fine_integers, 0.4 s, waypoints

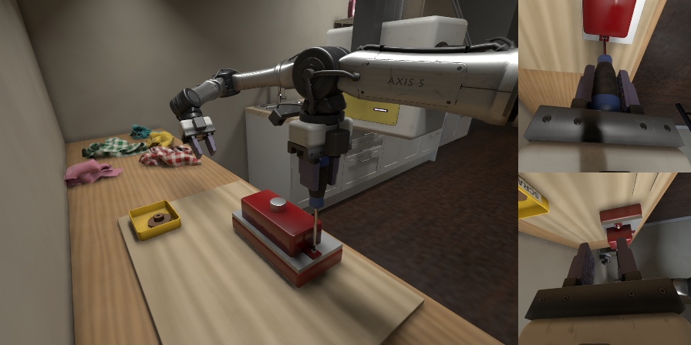R 451 -269 175, 2 66 -75, -100 3 0, 34. L 434 155 231, 0 0 -100, -99 11 0, 29. Base. Camera 761 436 427, -53 -75 -40, -80 59 -3
45111,-26907,17489,-17629,18263,6745,3358,43353,15478,23096,20993,-23339,-6,2878,0,0,0

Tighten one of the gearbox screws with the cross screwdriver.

45074,-26968,17455,-17630,18265,6747,3358,43338,15472,22896,15488,-27309,-12,30,4,46,-1
